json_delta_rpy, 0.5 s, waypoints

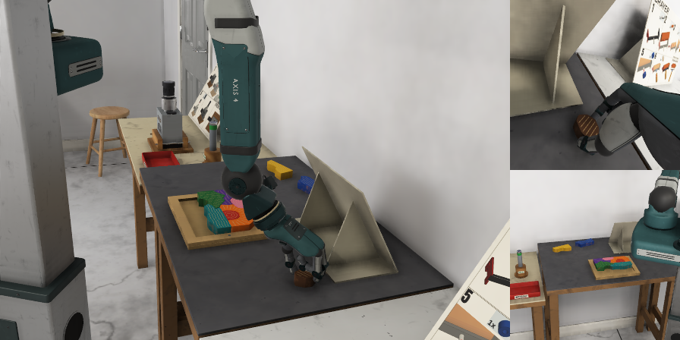R 95 -526 26, 25 -8 -97, -31 -95 0, 20, tips 16 22 125, 15 71 125, 7 43 74. Base. Camera -734 -574 557, 92 18 -36, 20 -98 4

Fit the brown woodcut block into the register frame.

{"arm": {"position": {"x": -0.1, "y": 0.2, "z": -0.2}, "grip": 0.05, "thumb": {"thumb_x": 0.0, "thumb_y": 5.0, "thumb_z": -0.9}, "index": {"index_x": 1.0, "index_y": -6.0, "index_z": -0.9}, "middle": {"middle_x": 0.0, "middle_y": 0.0, "middle_z": -4.1}}, "base": {"forward": 0.2, "left": 0.0, "turn_left": 0.0}}
